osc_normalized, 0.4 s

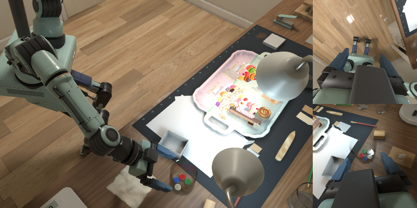R 450 -615 77, 76 -11 -64, -14 -99 0, 94. L 297 -18 366, 0 0 -100, 0 -100 0, 94. Camera 411 -936 798, 1 63 -78, 100 -2 0

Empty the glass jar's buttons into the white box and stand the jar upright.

[0.141, -0.022, -0.121, 0.000, 0.000, 0.000, -1.00, 0.000, 0.000, 0.000, 0.000, 0.000, 0.000, -1.00]
